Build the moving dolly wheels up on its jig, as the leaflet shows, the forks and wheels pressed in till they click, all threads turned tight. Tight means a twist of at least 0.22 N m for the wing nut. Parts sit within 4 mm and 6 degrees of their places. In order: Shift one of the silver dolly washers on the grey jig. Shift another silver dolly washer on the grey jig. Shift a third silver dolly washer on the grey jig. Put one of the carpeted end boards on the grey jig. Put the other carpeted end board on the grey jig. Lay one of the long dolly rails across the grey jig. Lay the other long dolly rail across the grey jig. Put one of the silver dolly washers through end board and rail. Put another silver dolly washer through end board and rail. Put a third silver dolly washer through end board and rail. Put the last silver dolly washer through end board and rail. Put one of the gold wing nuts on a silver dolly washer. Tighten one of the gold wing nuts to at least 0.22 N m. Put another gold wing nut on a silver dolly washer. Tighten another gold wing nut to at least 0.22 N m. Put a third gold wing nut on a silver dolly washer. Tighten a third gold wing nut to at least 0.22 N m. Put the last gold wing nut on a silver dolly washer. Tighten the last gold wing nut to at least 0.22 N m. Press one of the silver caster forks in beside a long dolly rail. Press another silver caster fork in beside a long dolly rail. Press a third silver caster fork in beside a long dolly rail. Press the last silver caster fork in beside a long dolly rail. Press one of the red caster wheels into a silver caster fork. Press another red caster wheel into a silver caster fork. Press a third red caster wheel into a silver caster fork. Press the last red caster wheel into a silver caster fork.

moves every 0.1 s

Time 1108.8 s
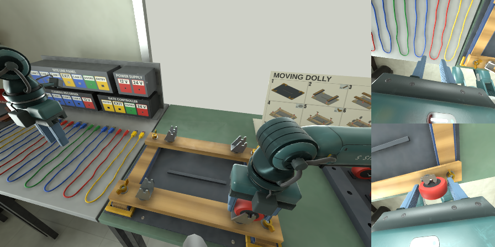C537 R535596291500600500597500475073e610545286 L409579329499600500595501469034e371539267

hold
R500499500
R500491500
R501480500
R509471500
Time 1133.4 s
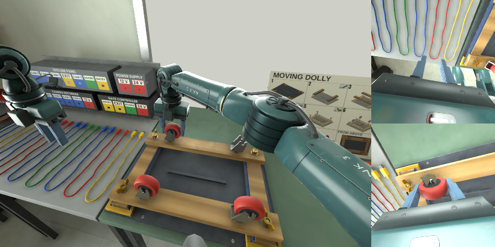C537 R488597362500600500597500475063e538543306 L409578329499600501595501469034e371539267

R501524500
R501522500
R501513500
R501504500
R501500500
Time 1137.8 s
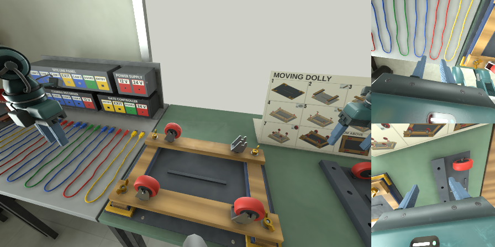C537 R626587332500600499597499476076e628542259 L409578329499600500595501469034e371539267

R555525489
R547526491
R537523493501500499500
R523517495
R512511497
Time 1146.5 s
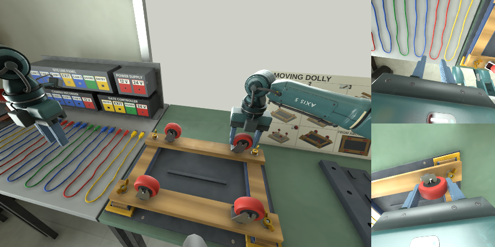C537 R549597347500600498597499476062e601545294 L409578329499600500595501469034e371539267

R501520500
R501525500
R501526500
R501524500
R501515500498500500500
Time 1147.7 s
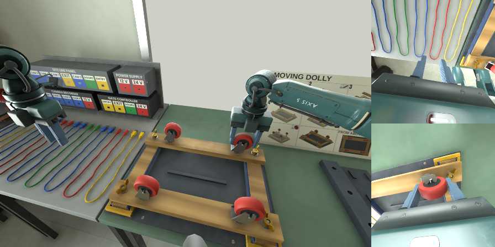C537 R549597346500600500597500476062e601545293 L409578329499600500595501469034e371539267

hold
R500500500500500500500
hold
hold
hold
R500500500500500500514
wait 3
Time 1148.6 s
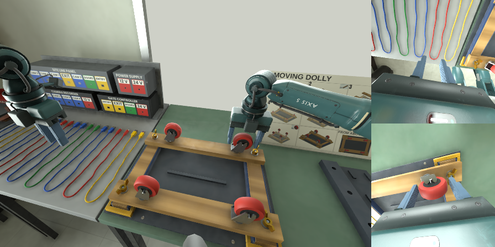C537 R549597346500600500597500476076e601545293 L409578329499600500595501469034e371539267

R501495500499500500500
R502483499
R508470496
R520462490
R534463483
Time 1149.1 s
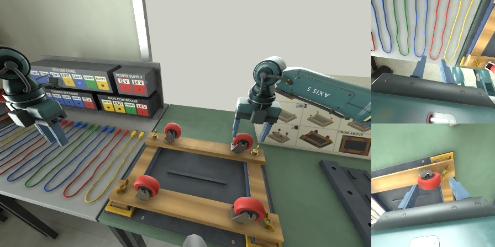C537 R553586344500600499597500476076e604541291 L409578329499600500595501469034e371539266

R547472476
R556482472
R560491469
R560497469
R560502470
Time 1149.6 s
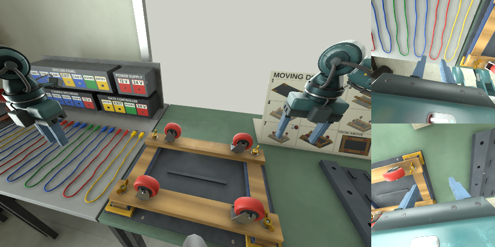C537 R581577330500600499597500476076e622539270 L409578329499600500595501469034e371539267

R554503473500500499500
R541504479
R526503487
R512502494
hold
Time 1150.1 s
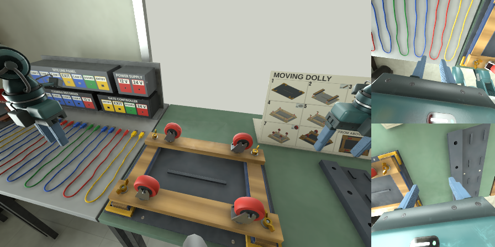C537 R600578320500600499597500476076e630541255 L409578329499600500595501469034e371539267

R500500500
hold
hold
hold
hold
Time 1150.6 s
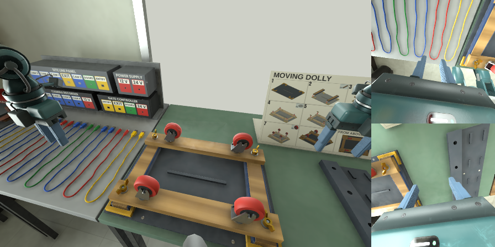C537 R600578320500600499597499476076e630541255 L409578329499600500595501469034e371539267

hold
hold
hold
hold
hold
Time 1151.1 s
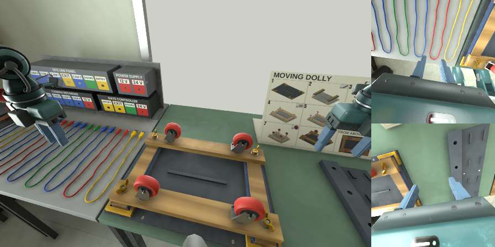C537 R600578320500600499597499476076e630541255 L409578329499600500595501469034e371539267

done
